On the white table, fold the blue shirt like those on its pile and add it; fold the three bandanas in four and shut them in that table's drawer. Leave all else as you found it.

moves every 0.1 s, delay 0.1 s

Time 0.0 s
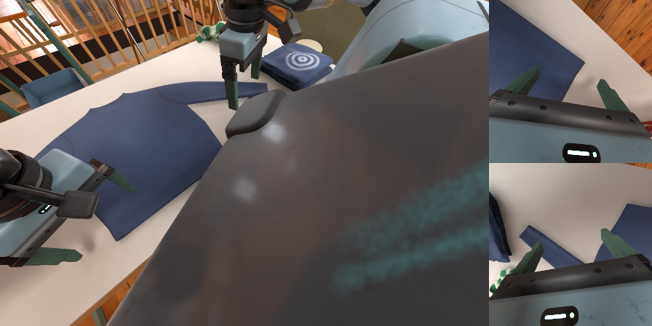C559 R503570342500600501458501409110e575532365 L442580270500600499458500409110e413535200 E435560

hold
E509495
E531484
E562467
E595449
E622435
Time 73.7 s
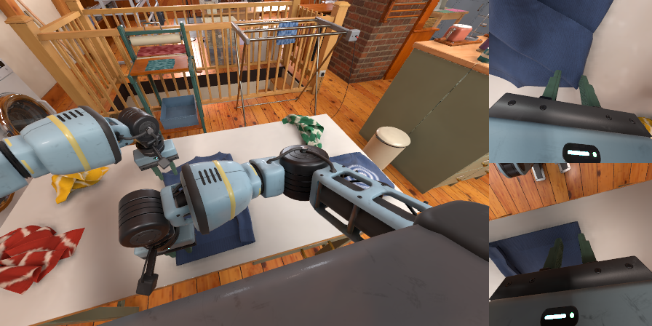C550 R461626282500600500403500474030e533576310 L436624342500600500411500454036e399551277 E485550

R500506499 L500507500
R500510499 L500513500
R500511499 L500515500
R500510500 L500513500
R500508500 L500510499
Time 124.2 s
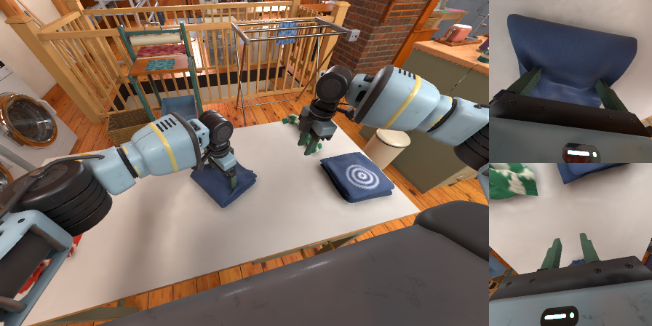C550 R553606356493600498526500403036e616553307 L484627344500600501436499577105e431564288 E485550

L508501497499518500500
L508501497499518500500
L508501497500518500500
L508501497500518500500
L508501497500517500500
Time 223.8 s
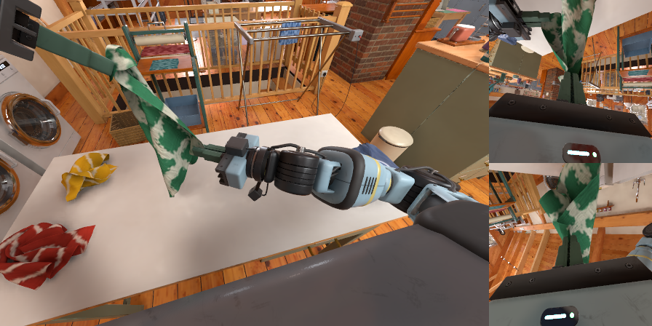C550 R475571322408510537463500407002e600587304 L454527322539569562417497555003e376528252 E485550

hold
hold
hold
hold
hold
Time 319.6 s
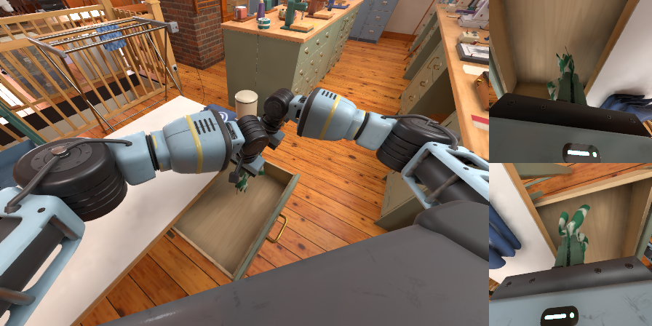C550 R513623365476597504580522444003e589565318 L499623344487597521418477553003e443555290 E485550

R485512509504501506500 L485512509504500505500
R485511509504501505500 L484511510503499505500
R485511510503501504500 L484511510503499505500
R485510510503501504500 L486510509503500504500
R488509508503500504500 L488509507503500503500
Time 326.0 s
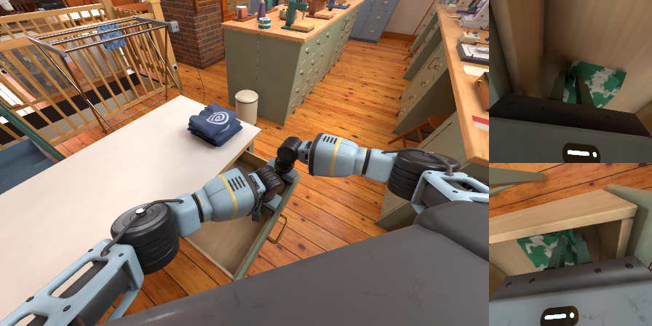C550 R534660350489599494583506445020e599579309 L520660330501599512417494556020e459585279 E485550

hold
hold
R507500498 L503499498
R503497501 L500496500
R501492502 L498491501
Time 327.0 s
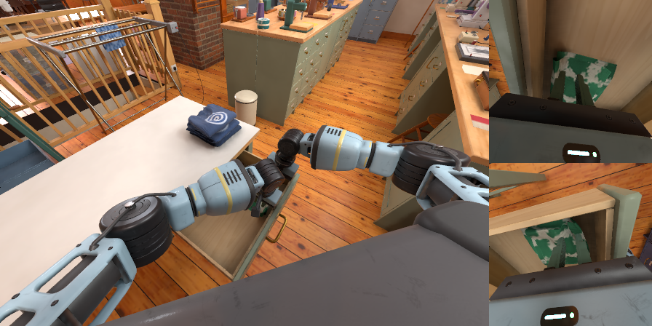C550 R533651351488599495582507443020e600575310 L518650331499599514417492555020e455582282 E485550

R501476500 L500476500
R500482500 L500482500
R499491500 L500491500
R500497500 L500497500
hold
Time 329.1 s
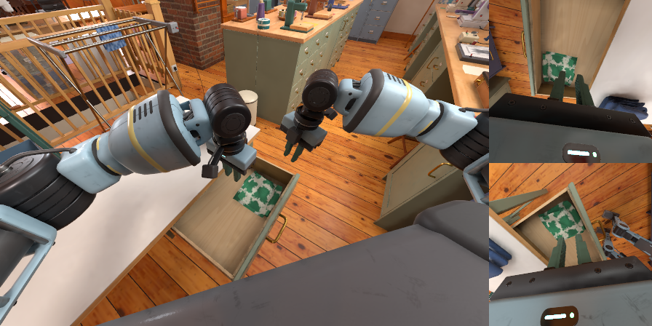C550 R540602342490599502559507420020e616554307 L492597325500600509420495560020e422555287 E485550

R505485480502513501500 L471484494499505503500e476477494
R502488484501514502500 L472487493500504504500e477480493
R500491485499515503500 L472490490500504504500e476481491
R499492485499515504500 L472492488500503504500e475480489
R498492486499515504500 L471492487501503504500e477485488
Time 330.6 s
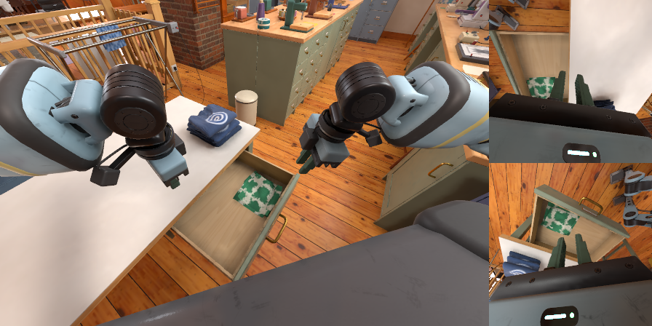C550 R540592325483598510506511401020e623551301 L461587312488599511431484571020e397540275 E485550

B501502503
B502505510
B504510521
R498500500 B506516533
B508522544
B509526553
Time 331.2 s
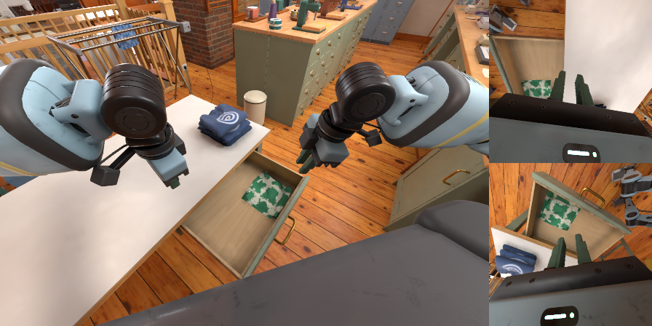C550 R540592325483598510506511401020e619551304 L461587312488599511431484571020e393540273 E485550

B510530560
B511533566
B512534571
B513536574
B513537574
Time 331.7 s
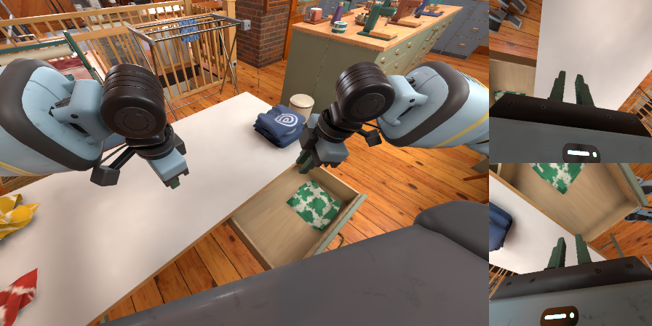C550 R540592325483598510506511401020e623551301 L461587312488599511431484571020e397540275 E485550

B512536573
B511534571
B511532566
B510529560
B509525552
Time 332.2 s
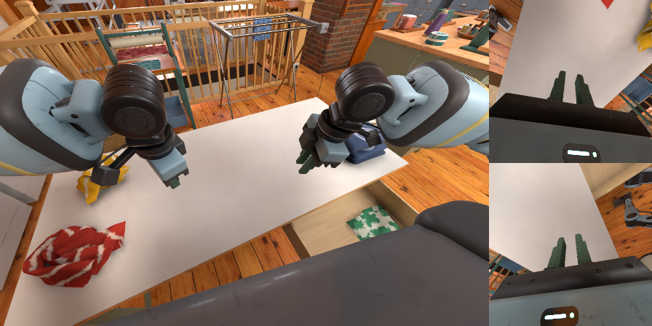C550 R540592325483598510506511401020e620551304 L461587312488599511431484571020e394540273 E485550

B507521543
B506516532
B504510521
B502505510
hold
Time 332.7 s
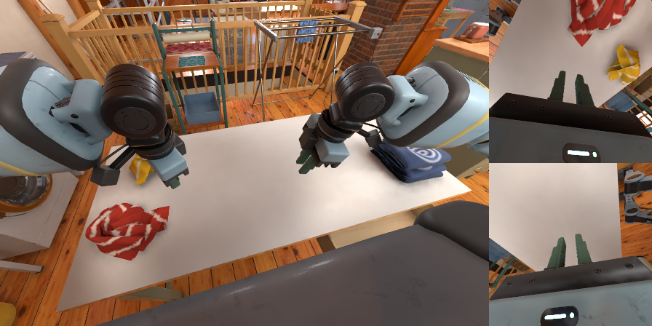C550 R540592325483598510506511401020e623551301 L461587312488599511431484571020e397540275 E485550

hold
hold
hold
hold
E504500
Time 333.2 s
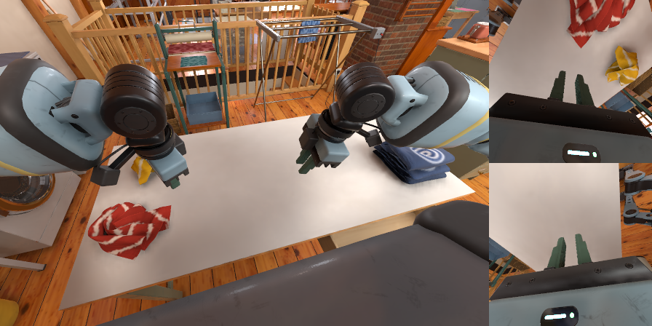C550 R540592325483598510506511401020e623551301 L461587312488599511431484571020e397540275 E485550

E524500
E554500
E582500
E593500
E581500
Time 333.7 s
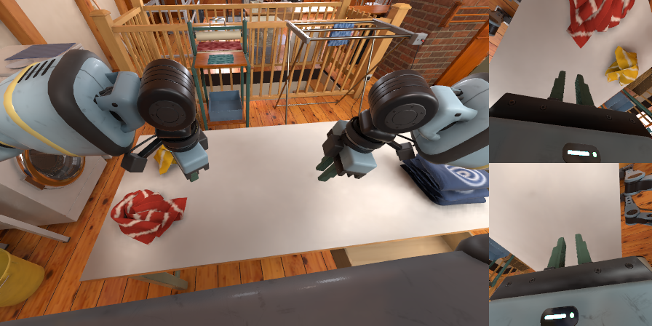C550 R560592314486598513483511402020e635551271 L480587320491599514450484585020e409540299 E499550

E552500
hold
hold
hold
hold
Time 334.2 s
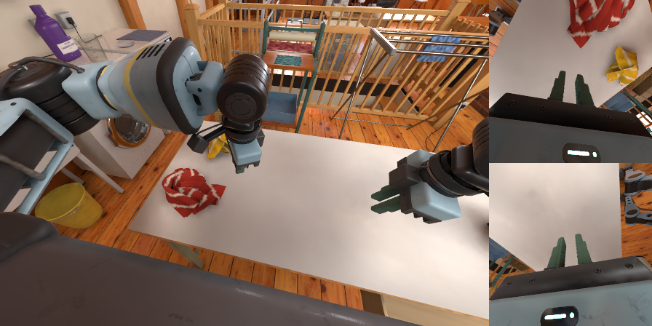C550 R577592299489598516461511409020e640551239 L500587323494599515471484594020e426540319 E512550

hold
hold
R493500504500498500500 L494501498500498499497
R484500509499495500500 L488502495499496499500
R475501515499491499500 L480504493499493498500
R468501518499489499500 L476505491499491497500
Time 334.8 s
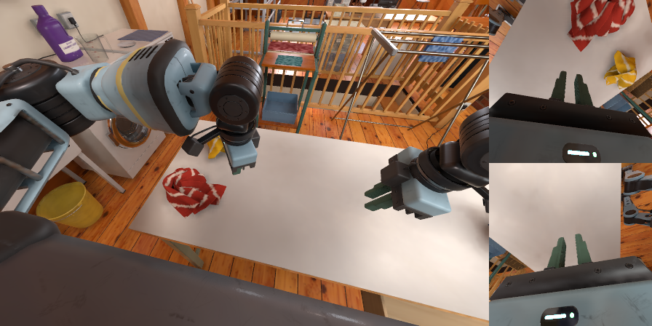C550 R570592302489598515468510406020e636552247 L495588321495599514465485592017e421541318 E512550

R465502519499489500500 L474506491499491497500
R466503519499489500500 L475506491499491498500
R466503518499488499500 L476507491498490498500
R466503517499488499500e473499532 L477507492498490497500
R466504516499489500500e473498529 L478508493499491497500
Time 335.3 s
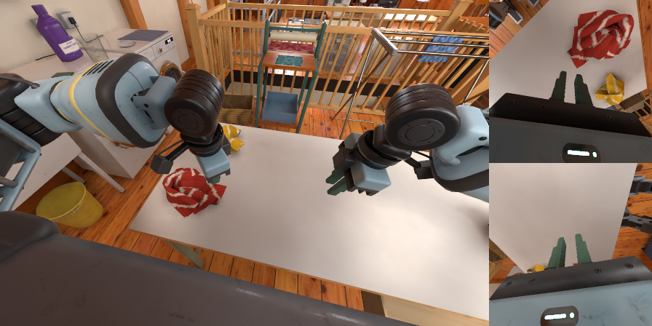C550 R553593311487599510487508401020e626554263 L483591317498599511450489586017e409544315 E512550

R466504516499489500500 L479508493499491497500
R466505515499488500500 L480509494498490497500
R465505514499488500500 L480508495499490498500
R465506512499489499500 L481509496499491498500
R465506512499489499500 L482510496499491498500
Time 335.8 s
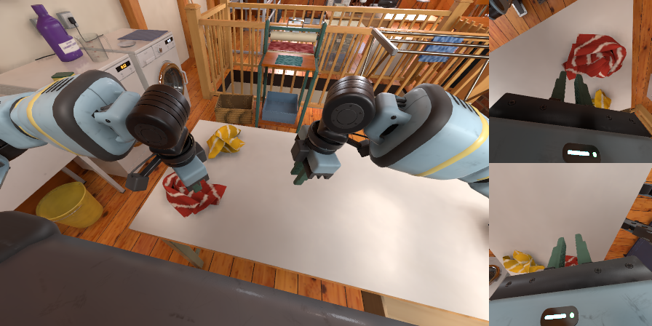C550 R532596320487599503511505401020e606554280 L471596313501600509433494574017e393548307 E512550

R464507512499489499500 L482510497499491498500
R463509511499489499500 L482510498500491498500e481501485
R463510511500489499500e464499515 L482511498500491498500
R463511511500489500500 L482512498500491499500
R463512510499488500500 L483513499500491499500
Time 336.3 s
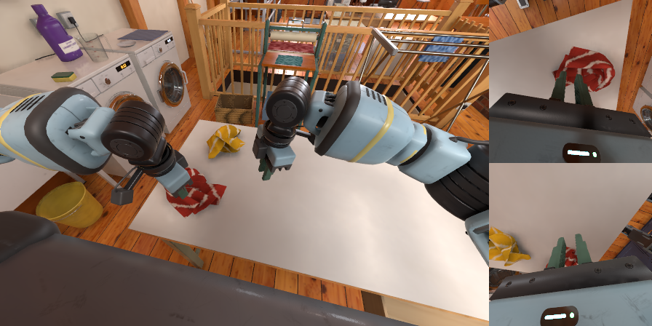C550 R514600326488599499530503405020e590555288 L462601312503600509422497563017e384549300 E512550

R464515510499488499500 L485513499500491498500
R466516509500489499500 L487514499500491498500
R468517508500489499500 L489516499500492499500
R470518508500491499500 L494517499500493499500
R472520507500493500500 L497518500500494499500
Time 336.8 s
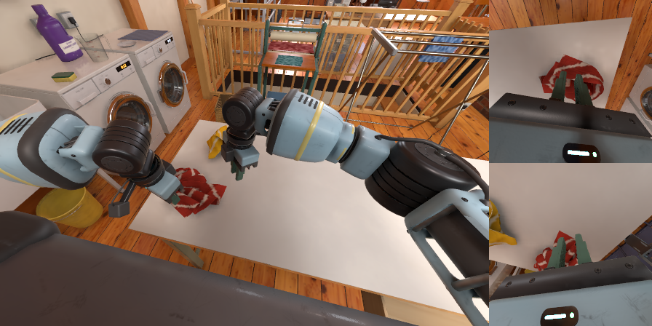C550 R493610331491599495552500414020e564558293 L454610312504599509412499548017e376553292 E512550

R475525504500496500500 L500521500500496499500
R478528502e474509497 L501523500
R482525501 L502519500
R488519501 L502514500
R494510500 L502508499
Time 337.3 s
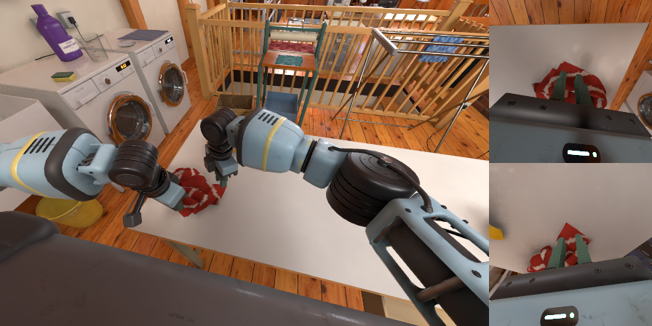C550 R483622332492599494555499416020e552562291 L454620312505599509411500545017e376556291 E512550

hold
L500500500
hold
R500501500 L500501501500501500504
R500503500500498501500 L501503502500504500500
R499505499500497501500 L502506504500507499500
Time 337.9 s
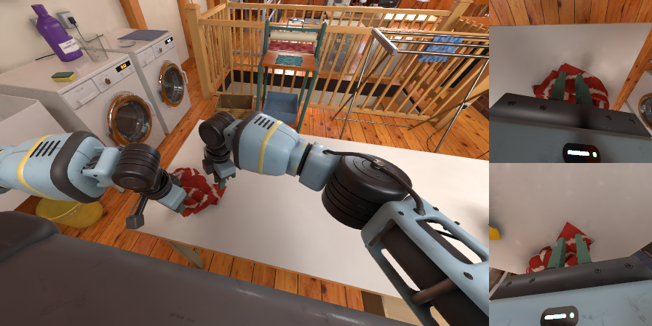C550 R482624332491599494555500416020e550564291 L455622312505599510411500546021e377558292 E512550

R499506499500498501500 L502508505501508499500
R498506499500498501500 L501508505501508499500
L501504503500505500500
L501501501500502500500
hold
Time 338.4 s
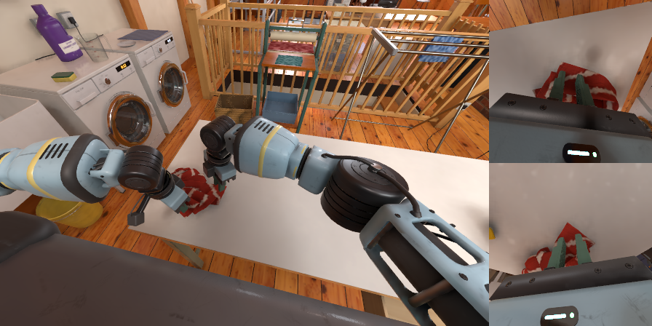C550 R481626332490599494558501419020e550565290 L455625314507599509418500557021e377559292 E512550

hold
R500501500 L499501500
R500506499 L499507500
R500512499 L500513500
R500513499 L500514500
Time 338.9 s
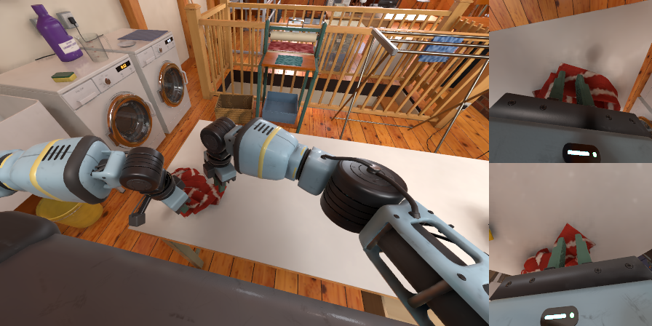C550 R481628331490599494558501419020e550566290 L455627314507599510418500557021e377559292 E512550

R499511500 L500512500
R499509500 L501509500
R500508499 L500507500
R500507499499500500500 L500507500
R501505500 L500505500
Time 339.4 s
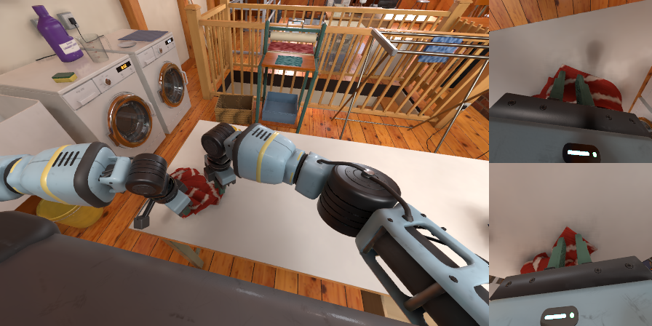C550 R481632332490599494558501419020e548568290 L455631315507599510418500557021e377561292 E512550

L499504500
R501504500 L499503500
R501503500
L500502500
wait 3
R501503500500500500490 L500502500500500500490
R501503500500500500490 L500503500500500500490
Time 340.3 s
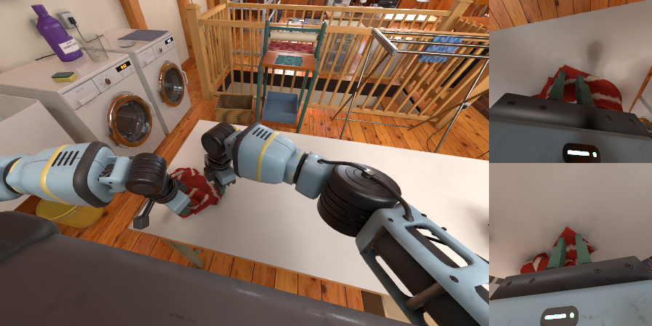C550 R481631332490599493558501419020e549568290 L455631314507599510418500557021e378561292 E512550

R501503500500500500493 L499503500500500500493
R501503500499500500495 L499502500500500500494
hold
L499503500
R500504500
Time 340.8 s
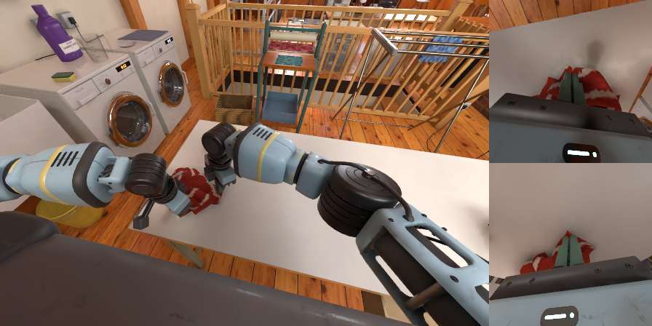C550 R481631332490599493558500419002e549568290 L455631314507599510418500557002e377561292 E512550

hold
R501503500
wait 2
L499502500
hold
L500503500
R500504500 L500503500500500501495
hold
R501503500
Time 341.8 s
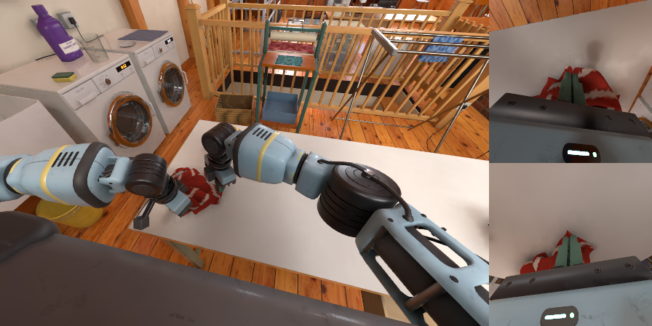C550 R481631331490599493558500419002e549568290 L455631314507599510418500557002e378562292 E512550

L499502500
hold
L500503500
hold
hold
R500504500
hold
hold
R501503500
hold
hold
L499502500
hold
L500503500
R501504500
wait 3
R501503500
hold
L500502500
hold
hold
R501504500 L500503500
hold
hold
R501503500
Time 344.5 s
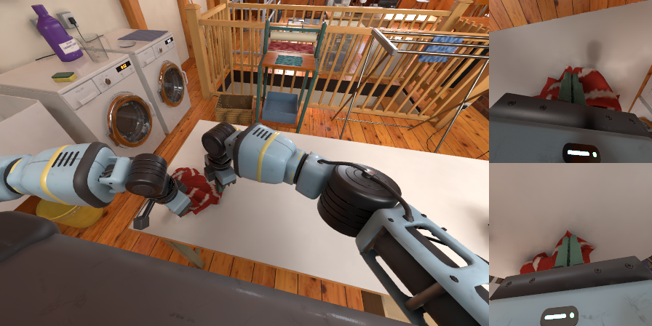C550 R481631332490599493558501419002e549568290 L455631314507599510418500557002e378562292 E512550

hold
L500502500
hold
R501504500
L500503500
R501503500
hold
hold
R500504500
L500502500
R501503500
L500503500
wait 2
R502497500500502500500 L500497500499501499500
R504489500500504500500 L500490499499502499500
R507479500500506499500 L500480499500504500500
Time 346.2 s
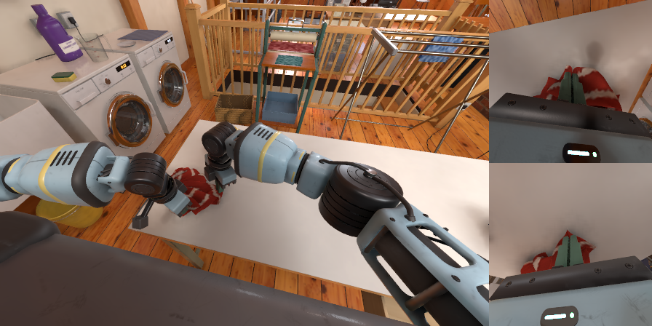C550 R482629331489599493556500417002e551567290 L455629314508599509419501558002e377561291 E512550

R509474499500508499500 L501475498500506500500
R511473498500509500500 L502474499500506500500
R513474497499510501500 L502475499500507500500
R515475497499511501500 L503476499500508500500
R516476496499511500500e522488502 L504477499500508500500
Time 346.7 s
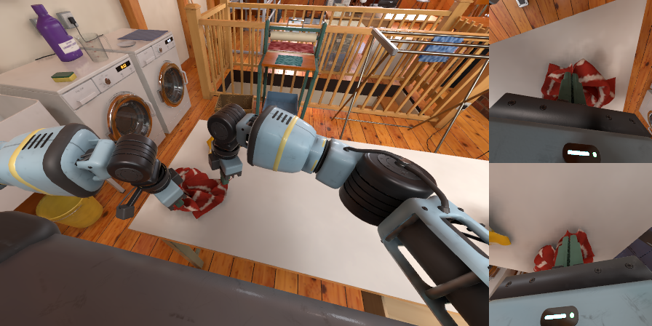C550 R488615330488599495540501408002e561562292 L456615313509599509427501568002e376556291 E512550

R518477496499511500500 L504478499500508499500
R520478496500511501500 L505478499500508499500
R521479495500511501500 L506479499500508500500
R522479495499511500500 L507479499501508500500e505489506
R522480494499511500500 L506479499501508499500
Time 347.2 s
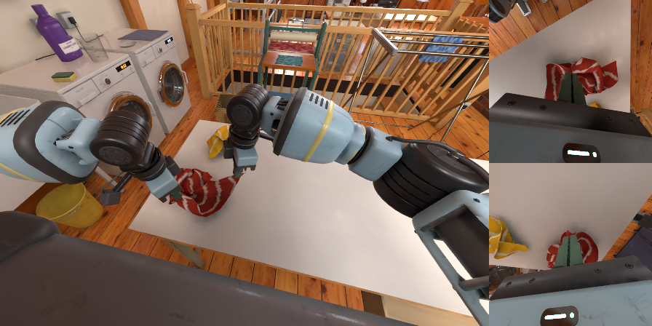C550 R499603328486599498520501402002e574557292 L459603313511599508438500578002e377551294 E512550

R522479494499511501500 L506479499500508499500
R522479494499511501500 L507480499500508500500
R523479495500511500500 L508479499500508500500
R522480495500511500500 L508479499500508499500
R520479494499512501500 L508479499500508499500
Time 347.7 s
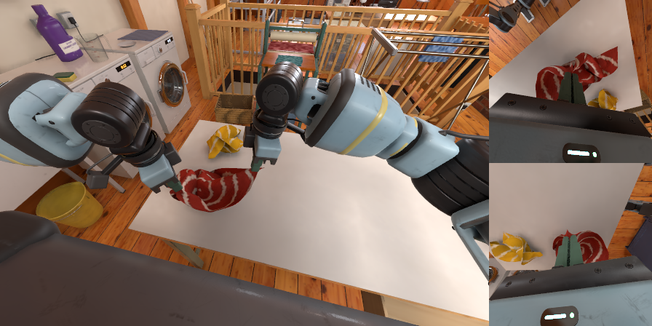C550 R512591325485599501499501400002e587553289 L463591312514599507451501587002e380547296 E512550

R520479493499512500500 L509480499500508500500
R520479493500513500500 L510479501500509500500
R520479492500514500500 L510479502500509500500
R519479491500514500500e519487492 L511479502500508499500
R519479490500513500500 L512480502500508500500
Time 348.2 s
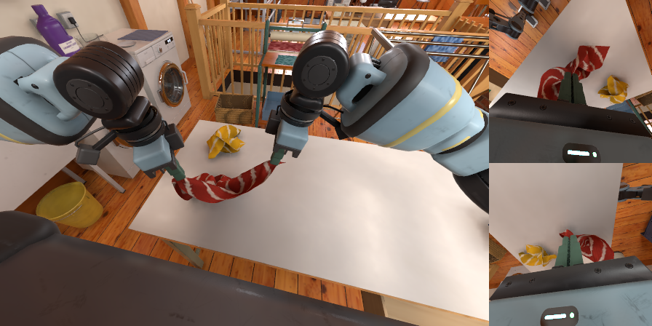C550 R523579321485599505473501404002e597548286 L469579312516599505466501594002e385542301 E512550

R519479489500513500500 L512480502500508500500e512488509
R520480489499513501500 L513479502500509500500
R519480489499513501500e518482489 L513479503500509499500
R519479488500514500500e519476487 L514480503500508499500
R519479488500514500500e517480487 L514480502500508500500
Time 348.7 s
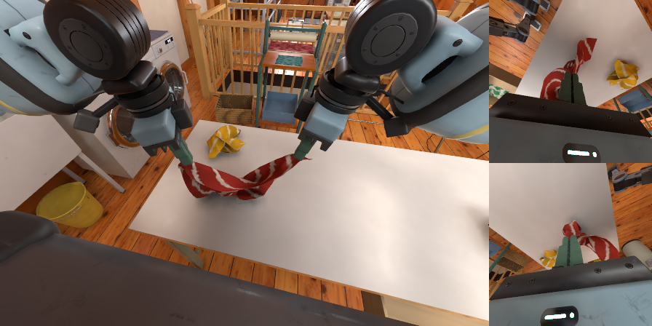C550 R533568315486599509449500414002e608539280 L476567313517599502481501598002e393536306 E512550

R519480489500513500500 L514480501501508500500
R519480489500512500500 L514480501500508500500
R519480488499512500500e514484486 L514480501500508500500
R519480488499512500500e516477482 L515480501500508500500
R519480488500511500500e515481483 L515480500500508500500
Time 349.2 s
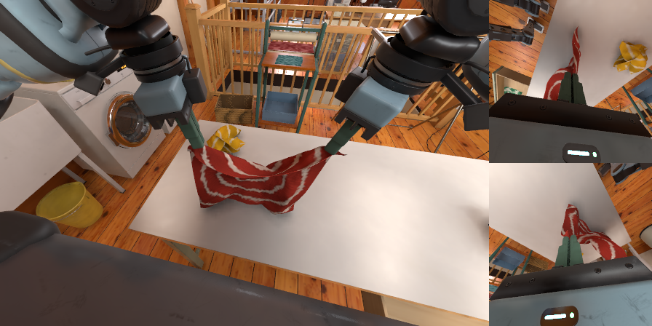C550 R544556308488599512430500428002e616530271 L484556314517599500496501600002e403530311 E512550

R519480487500511500500 L516481499500507500500
R519481487500511500500e514485481 L516481500500507500500
R518482487499511500500e512479479 L516482500500507500500
R515484489499509500500e509484483 L514484499500506500500e514487502
R510489493500506500500e506492489 L509489499500504500500e507486499
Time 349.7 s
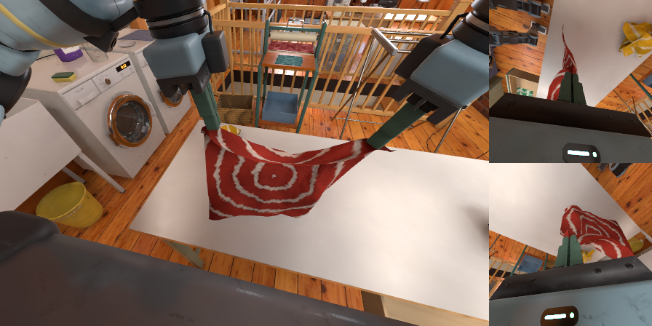C550 R554546301490599514417500444002e623522262 L492546313517599498510501600002e413524313 E512550

R505495497500503500500 L504495500500502499500
R501499499
R500500500 L500500501
hold
hold
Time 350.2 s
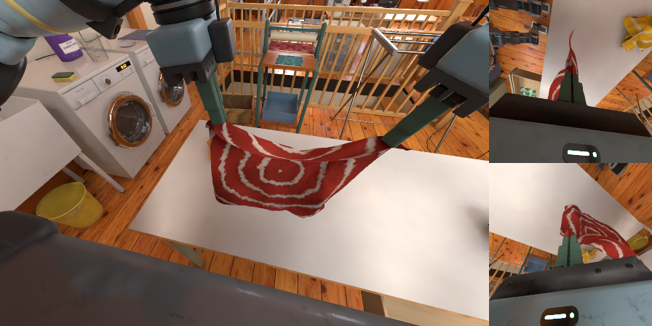C550 R555545300490599514416500446002e624521260 L494545313518598497511501599002e413522313 E512550

hold
hold
hold
hold
hold
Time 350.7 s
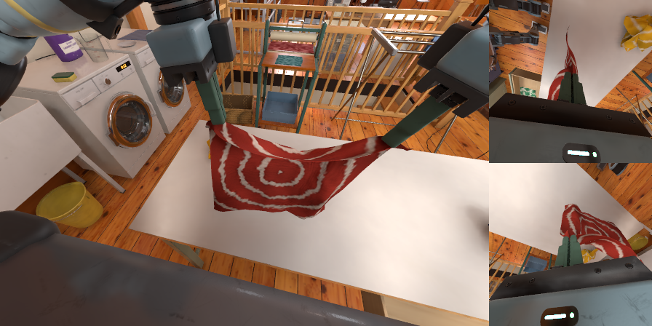C550 R555545300490599514416500446002e624521260 L494545313518598497511501599002e413522313 E512550

hold
hold
hold
hold
hold
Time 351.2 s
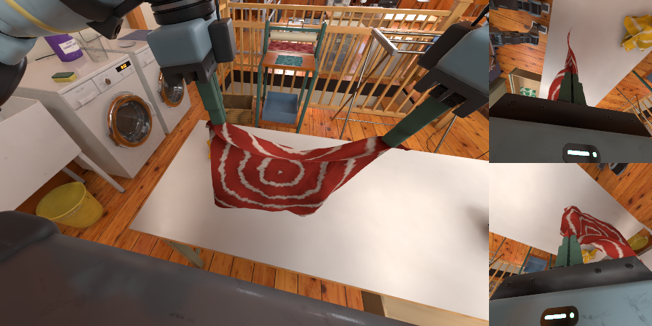C550 R555545300490599514416500446002e624521260 L494545313518598497511501599002e413522313 E512550

hold
hold
hold
hold
hold
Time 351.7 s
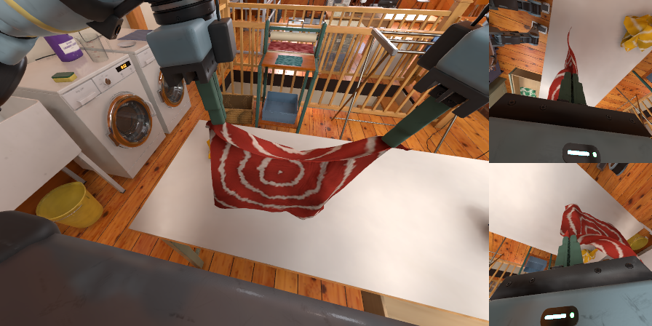C550 R555545300490599514416500446002e624521260 L494545313518598497511501599002e413522313 E512550

hold
hold
hold
hold
hold
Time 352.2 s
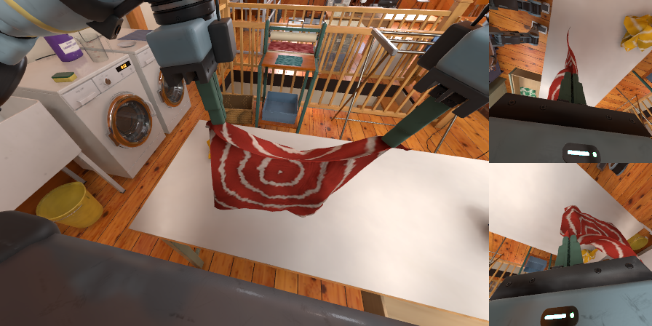C550 R555545300490599514416500446002e624521260 L494545313518598497511501599002e413522313 E512550

R502499496498500500500 L500499496498501501500
R504498490495499500500 L500499491496501502500
R506498484493498501500 L500499485494500503500e504493499
R507498480491498501500e506497490 L500499481492500504500e503487497
R507499478489498501500e506493488 L501498480491500504500e504490498
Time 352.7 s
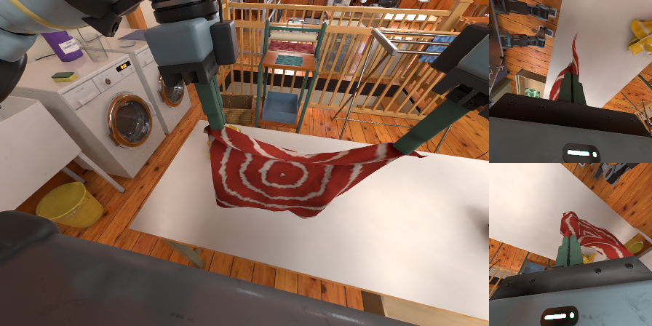C550 R557544294489599504417493444002e625520258 L494544307513598489512510599002e415519312 E512550

R506499478489498502500e506496490 L501499479490500504500e506496500
R506499478490498502500 L501500479490501503500
R506501478490498501500 L501501479491501503500
R505501478490499501500 L501501479491500502500
R504501477490500502500 L501502478491500502500
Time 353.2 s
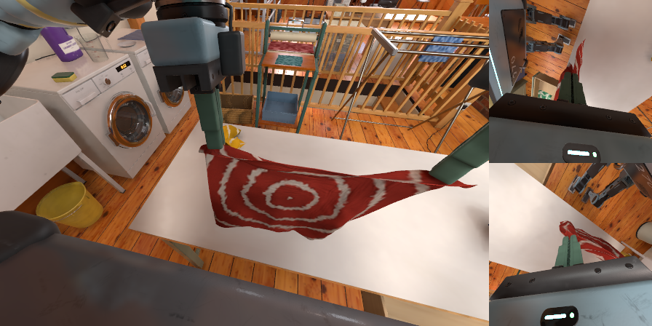C550 R560544282487598484419480444002e629521253 L494544296508596472511527595002e418519313 E512550

R503502477491500502500 L501503478491500502500
R503503478491500502500 L502503478491500502500
R502503482492500502500 L502502482492500501500
R501503488494500501500 L501502488494500501500
R500501494 L500501494
